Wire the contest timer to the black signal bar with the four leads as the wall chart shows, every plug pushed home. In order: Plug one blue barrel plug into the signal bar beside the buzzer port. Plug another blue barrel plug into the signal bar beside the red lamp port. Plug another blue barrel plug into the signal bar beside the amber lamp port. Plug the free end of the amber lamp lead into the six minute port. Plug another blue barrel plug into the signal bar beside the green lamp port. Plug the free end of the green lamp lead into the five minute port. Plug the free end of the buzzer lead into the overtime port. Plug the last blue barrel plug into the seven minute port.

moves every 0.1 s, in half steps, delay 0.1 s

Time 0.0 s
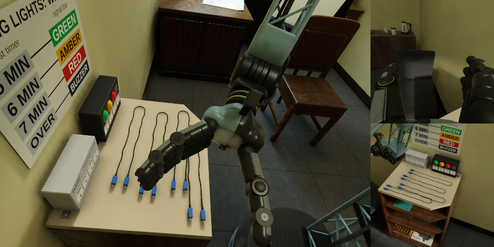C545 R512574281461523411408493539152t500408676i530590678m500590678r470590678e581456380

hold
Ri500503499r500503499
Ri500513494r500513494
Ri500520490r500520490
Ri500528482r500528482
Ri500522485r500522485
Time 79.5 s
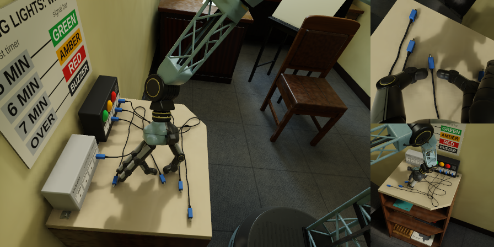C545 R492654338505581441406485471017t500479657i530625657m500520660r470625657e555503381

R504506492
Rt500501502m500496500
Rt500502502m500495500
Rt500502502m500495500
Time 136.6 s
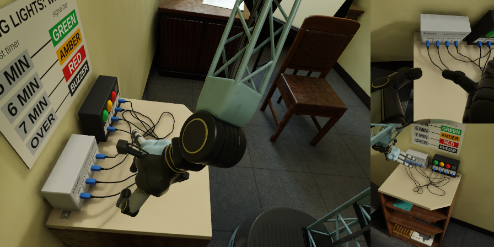C545 R477618311443581513512492599044t500465658i530625657m500533660r470624657e557481371

R514486499
R504496499
hold
hold
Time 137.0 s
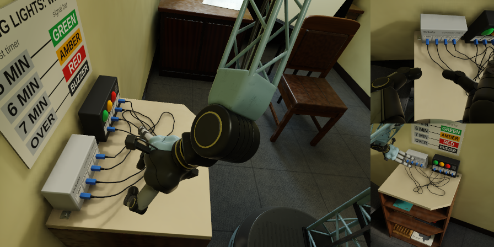C545 R480616311443581514512492599044t500465657i530625657m500533660r470624657e559477372

hold
hold
hold
hold
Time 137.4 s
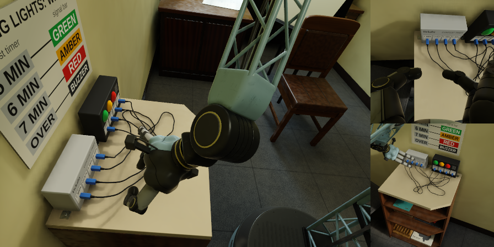C545 R480616311443581514512492599044t500465657i530625657m500533660r470624657e559477372

hold
hold
hold
hold
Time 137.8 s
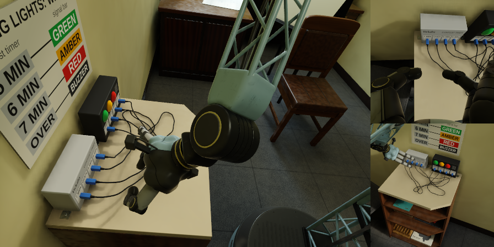C545 R480616311443581514512492599044t500465657i530625657m500533660r470624657e559477372

done
